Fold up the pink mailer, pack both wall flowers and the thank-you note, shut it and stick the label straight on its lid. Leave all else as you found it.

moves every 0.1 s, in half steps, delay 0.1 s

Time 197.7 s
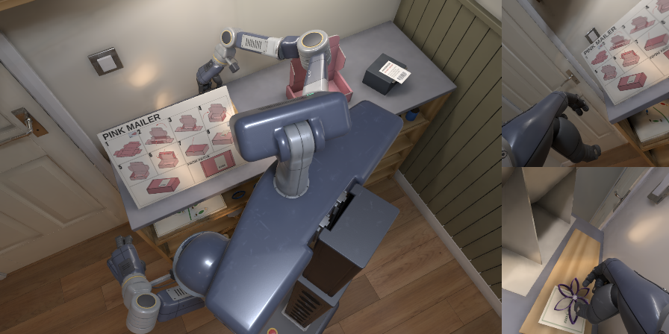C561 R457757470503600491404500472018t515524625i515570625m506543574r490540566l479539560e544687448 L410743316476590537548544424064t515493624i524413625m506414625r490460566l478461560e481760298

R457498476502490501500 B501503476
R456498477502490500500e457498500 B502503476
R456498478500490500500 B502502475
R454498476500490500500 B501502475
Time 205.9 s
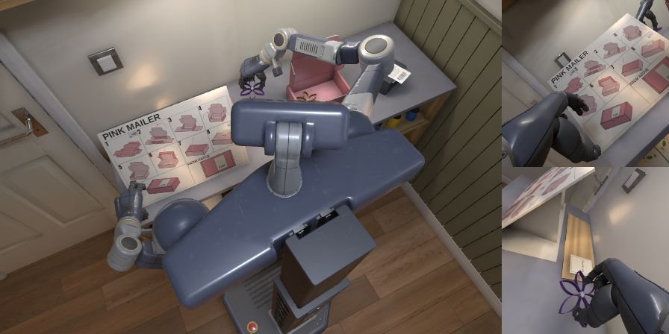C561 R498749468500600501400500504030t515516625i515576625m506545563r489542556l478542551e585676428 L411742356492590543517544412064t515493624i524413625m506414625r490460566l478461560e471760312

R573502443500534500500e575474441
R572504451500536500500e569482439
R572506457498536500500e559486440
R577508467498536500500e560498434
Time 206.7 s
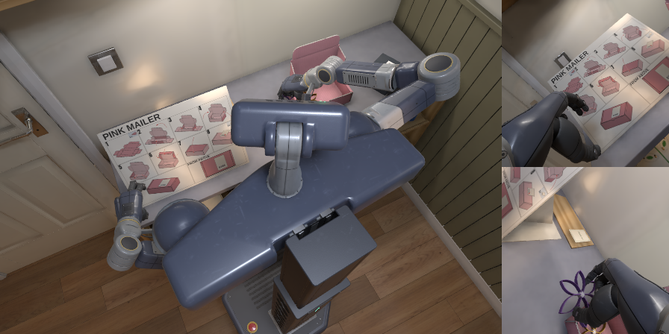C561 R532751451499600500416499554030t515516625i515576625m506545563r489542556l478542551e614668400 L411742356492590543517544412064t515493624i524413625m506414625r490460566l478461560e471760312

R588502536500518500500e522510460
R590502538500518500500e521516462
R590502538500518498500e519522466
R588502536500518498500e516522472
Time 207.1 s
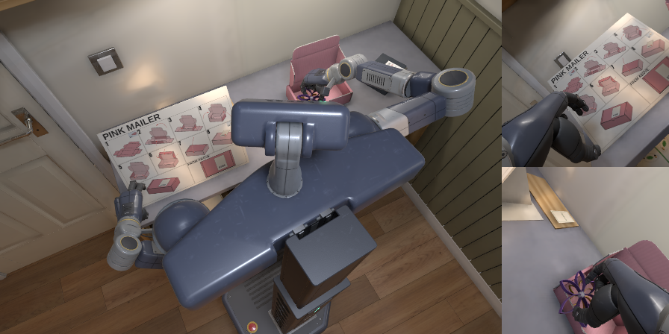C561 R549752458500600500424500565030t515516625i515576625m506545563r489542556l478542551e620671390 L411742356492590543517544412064t515493624i524413625m506414625r490460566l478461560e471760312

R586502536500520500500e510520481
R561500525500514500500e507514487
R525498510e502502496
Re500498500
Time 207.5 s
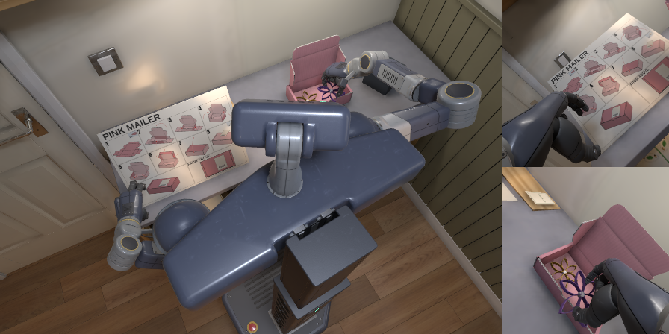C561 R568753467500600500434500575030t515516625i515576625m506545563r489542556l478542551e623676385 L411742356491590543517544412064t515493624i524413625m506414625r490460566l478461560e471760312

hold
hold
hold
hold
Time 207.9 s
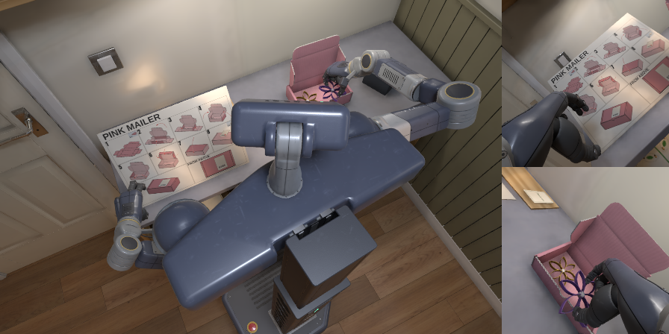C561 R570752467500600500434500575030t515516625i515576625m506545563r489542556l478542551e623675385 L411742356492590543517544412064t515493624i524413625m506414625r490460566l478461560e471760312

hold
R498498496
Rt499513498i502487498r500501500
hold
hold
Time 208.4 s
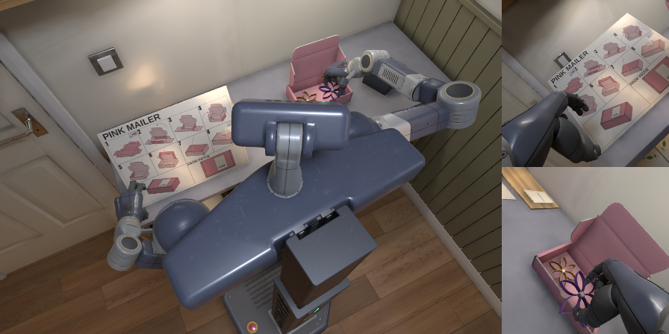C561 R570753467500600500434500575029t514516624i515576625m506545563r490543556l478542551e623675385 L411742356491590543517544412064t515493624i524413625m506414625r490460566l478461560e471760312

R501508530
R502522562
R502538564t502512498
R502548548e484538540
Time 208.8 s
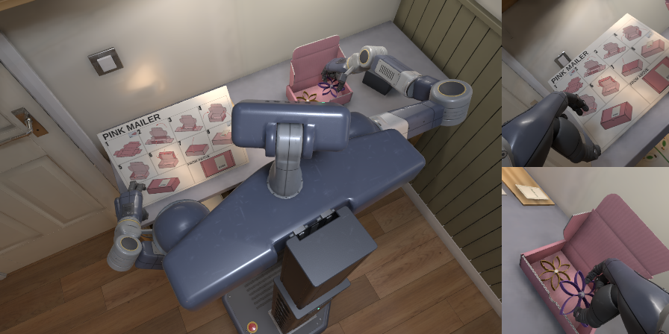C561 R570756476500600500434500575029t513516624i515576625m506545563r490543556l478542551e621680390 L411742356491590543517544412064t515493624i524413625m506414625r490460566l478461560e471760312

R500556524502502500500e486536527
R499558506e491540515
R498548500e495532509 Le498502498
R500534498
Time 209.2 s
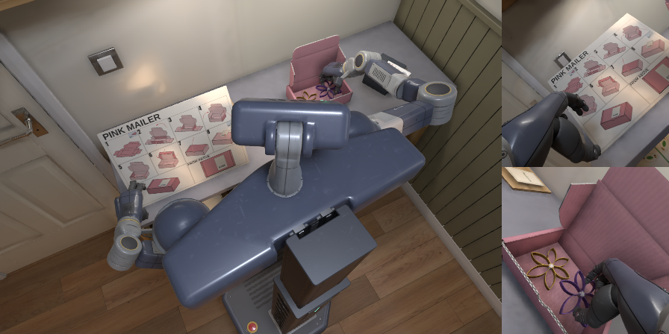C561 R570769481500600500435500576029t514516624i515576625m506545563r490543556l478542551e618689397 L411742356491590543517544412064t515493624i524413625m506414625r490460566l478461560e471760312

R500524498
R500520498
hold
hold
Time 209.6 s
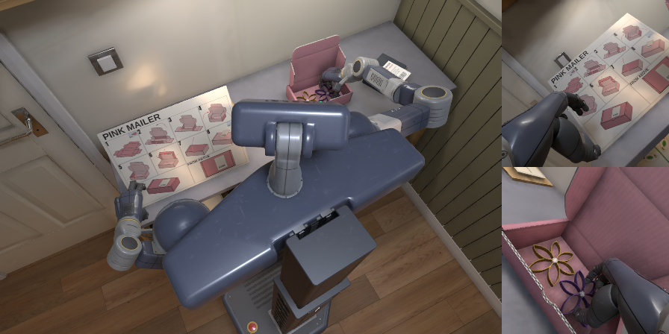C561 R570774481500600500435500576029t514516624i515576625m506545563r490543556l478542551e617693398 L411742356491590543517544412064t515493624i524413625m506414625r490460566l478461560e471760312

hold
Rt501510499i500491499
Rt500503500i500497500
Rt500499500i500501500
R500500498t500498500i500502500
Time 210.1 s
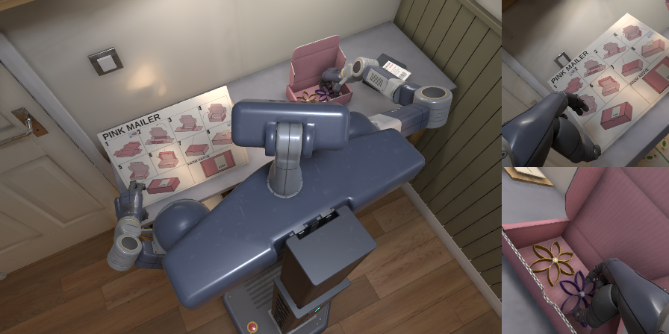C561 R570774481500600500435500576031t514515624i515577626m506545563r490543556l478542551e617693398 L411742356491590543517544412064t515493624i524413625m506414625r490460566l478461560e471760312

Rt500497500i500503500
Rt500495500i500504500
Rt500487500i500514500m500499505r500498503l501498502
Rt501484499i500516499m500498507r500499503l501498505
Rt501491500i500515499m500498508r500498506l500499504
Rt501498500i500504500m500500506r500500504l500499503
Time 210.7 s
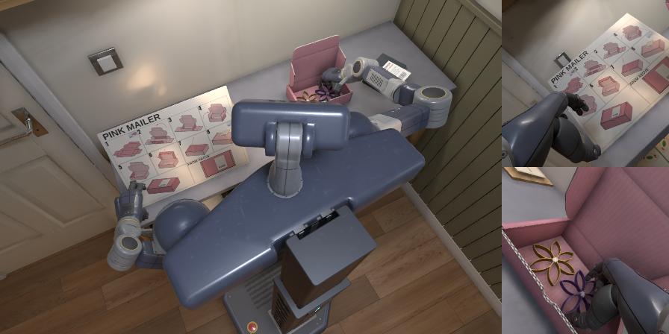C561 R570775481500600500435500576048t514504624i515590626m506543567r490542558l479540553e617693398 L411742356491590543517544412064t515493624i524413625m506414625r490460566l478461560e471760312

R498492496i500498500m500501504l500500502
R498468496r500500502
R500440496m500500502r500500502l501500502
R495422486500498500500m500500501r500500502e509446489
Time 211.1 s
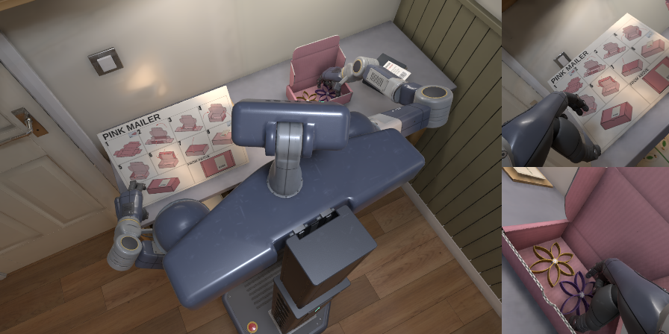C561 R570772481500600500435500576052t515501624i515592625m506544573r490541563l478539557e618692397 L411742356491590543517544412064t515493624i524413625m506414625r490460566l478461560e471760312

R489418469500494500500r500500502l500500502e510440479 Le500500500
R489434443500486500500l500500502
R487456421500480500500r500499501
R465472421500480500500r500499501e513478463
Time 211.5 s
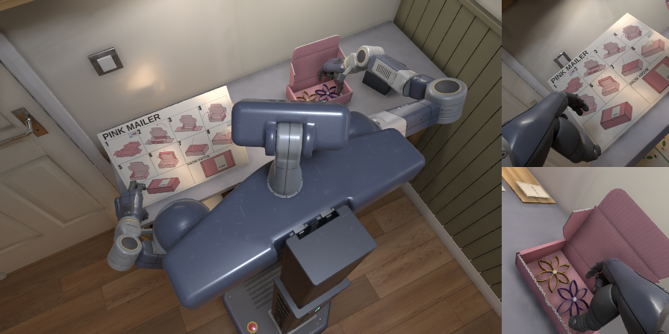C561 R568756475500600500431500572052t515501624i515592625m506543574r490541565l478539559e621681391 L411743356492590543517544412064t515493624i524413625m506414625r490460566l478461560e471760312

R439484431498482500500e503474486
R421490445498484500500e491474513
R411494454500486500500e486472525
R408496458500488500500e481470536
